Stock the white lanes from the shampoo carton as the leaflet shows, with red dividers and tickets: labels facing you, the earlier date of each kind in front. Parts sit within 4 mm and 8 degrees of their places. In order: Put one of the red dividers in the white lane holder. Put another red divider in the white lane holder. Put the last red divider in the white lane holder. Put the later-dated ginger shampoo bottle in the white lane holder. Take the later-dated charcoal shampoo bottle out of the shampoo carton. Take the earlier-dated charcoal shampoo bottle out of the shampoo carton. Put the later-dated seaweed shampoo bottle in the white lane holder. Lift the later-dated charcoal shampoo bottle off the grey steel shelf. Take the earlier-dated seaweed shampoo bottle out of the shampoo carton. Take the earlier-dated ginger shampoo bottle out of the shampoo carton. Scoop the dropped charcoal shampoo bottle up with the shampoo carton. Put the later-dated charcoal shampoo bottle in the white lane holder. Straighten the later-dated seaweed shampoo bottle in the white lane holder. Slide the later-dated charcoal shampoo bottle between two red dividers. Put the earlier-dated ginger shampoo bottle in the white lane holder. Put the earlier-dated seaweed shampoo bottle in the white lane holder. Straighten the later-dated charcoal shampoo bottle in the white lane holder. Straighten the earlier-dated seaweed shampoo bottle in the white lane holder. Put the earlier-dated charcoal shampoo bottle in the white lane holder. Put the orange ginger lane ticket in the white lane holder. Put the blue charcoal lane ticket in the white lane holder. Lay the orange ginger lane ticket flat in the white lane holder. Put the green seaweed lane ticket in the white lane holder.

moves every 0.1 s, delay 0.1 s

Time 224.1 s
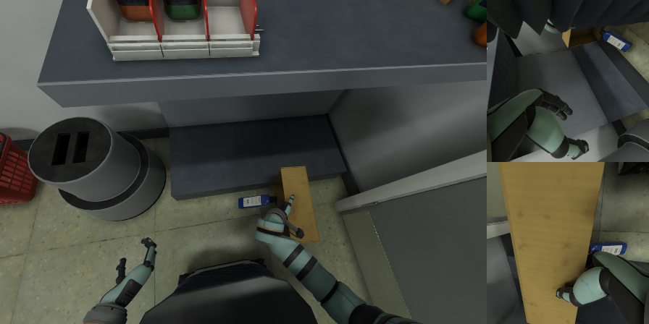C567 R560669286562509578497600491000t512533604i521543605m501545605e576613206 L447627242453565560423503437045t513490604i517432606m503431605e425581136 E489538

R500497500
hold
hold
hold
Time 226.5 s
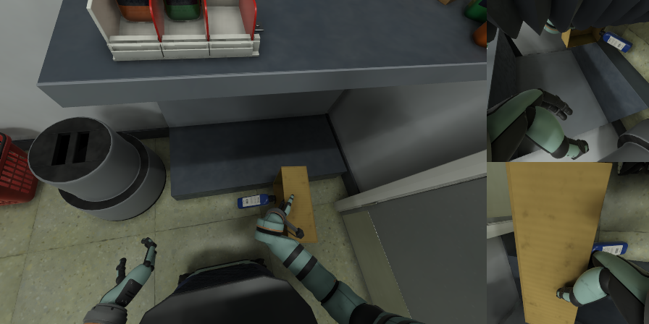C567 R560668286562509578497600491000t511533604i514544605m502545605e576613206 L447628242453565560423503437045t513490604i517432606m503431605e425581136 E489538

hold
hold
hold
hold
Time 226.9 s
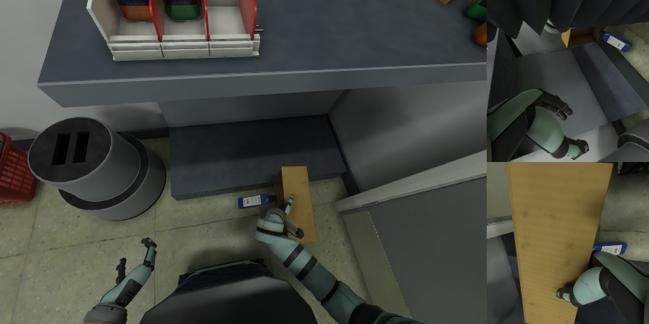C567 R560668286562509578497600491000t511533604i514544605m502545605e576613206 L447628242453565560423503437045t513490604i517432606m503431605e425581136 E489538

hold
hold
hold
hold
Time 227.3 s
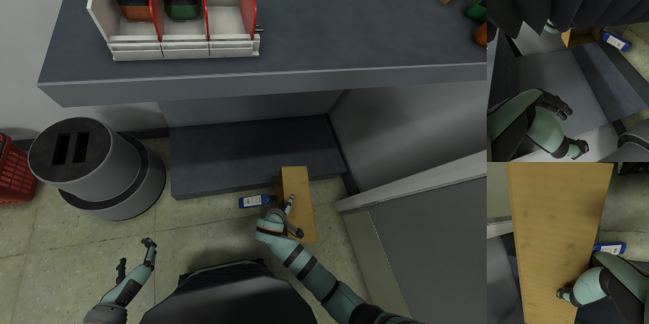C567 R560668286562509578497600491000t511533604i514544605m502545605e576613206 L447628242453565560423503437045t513490604i517432606m503431605e425581136 E489538

R497498499
R495498499500500501500
R493498499500500502500
R492499498500500502500
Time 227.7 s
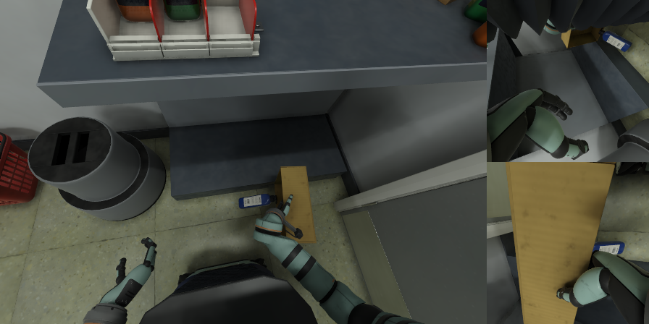C567 R559668286562509578496600491000t511533604i514544605m502545605e576613206 L447628242453565560423503437045t513490604i517432606m503431605e425581136 E489538

R491499498500500502500
R491498498500500502500e499501505
R492498498500500502500e502501507
R493499498e500501505
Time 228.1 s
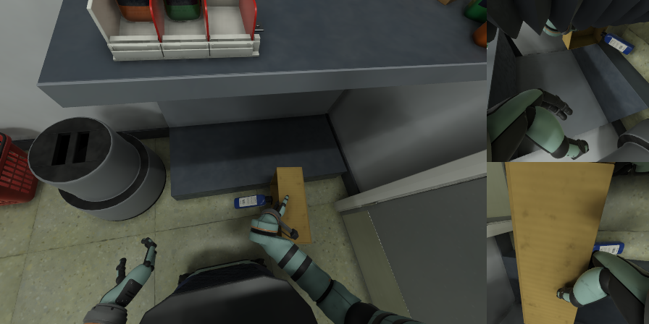C567 R555668285562511578494599491000t511533604i514544605m502545605e574614207 L448628242453565560423503437045t513490604i517432606m503431605e425581136 E489538

R493499498500500502500e498501503
R494498499
hold
R499498499
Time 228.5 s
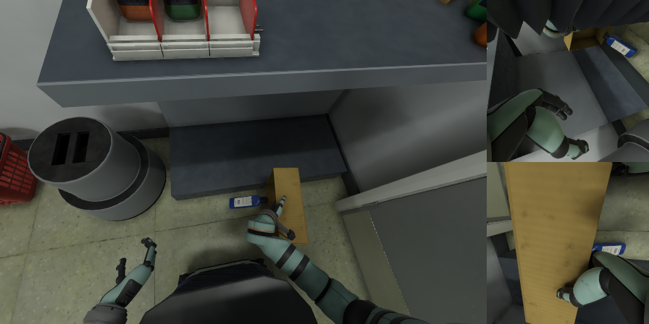C567 R552669285562513578492599490000t511533604i514544605m502545605e574614208 L448627242453565560423503437045t513490604i517432606m503431605e425581136 E489538

hold
hold
hold
hold
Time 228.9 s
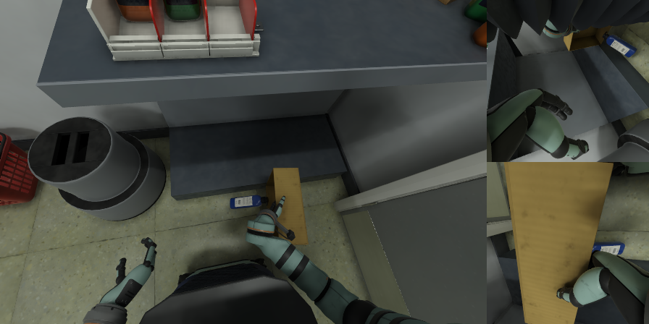C567 R552669285562512578492599490000t511533604i514544605m502545605e574614208 L448627242453565560423503437045t513490604i517432606m503431605e425581136 E489538

hold
R500498500
R498498500 B500500498
R497498501500499500500 B500500496
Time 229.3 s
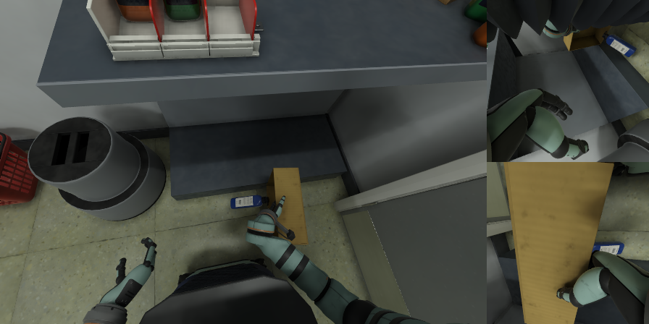C567 R552669285562512578492599490000t511533604i514544605m502545605e574614208 L448627242453565560423503437045t513490604i517432606m503431605e425581136 E489538

R496498501500498500500 B500501494
R494498501501498501500t505521491i502486494m502488493 B501501492
R492498502501498501500 B501501489
R491499502500497500500i501487494m501487492 B501501487
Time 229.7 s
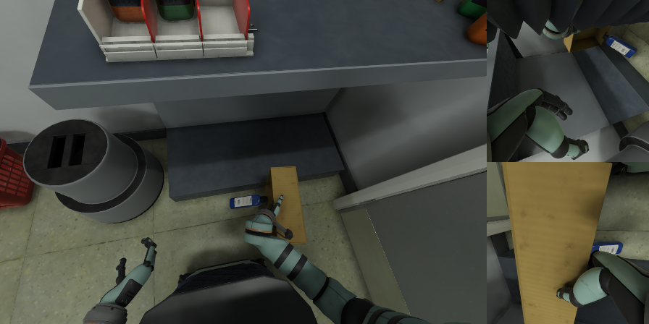C567 R550668286560512579492599491000t512533604i517544605m505545605e573614209 L448628242453565560423503437045t513490604i517432606m503431605e425581135 E489538

R490498502500497500500i499490495m498485490 B501501486
R489498503500497500500 B501501484
R487498503500496500500 B501501482
R486498503500496501500t504522490i498491496m500486492 B501501481
